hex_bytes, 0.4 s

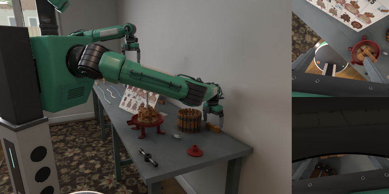R 395 460 1047, 11 99 6, 48 0 -88, 110. L -102 101 1273, 0 100 0, 84 0 -54, 110. Base. Camera 512, -1 27 96, 100 3 0

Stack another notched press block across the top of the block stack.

7DD8008D9800800800011800800800800800800000800800800
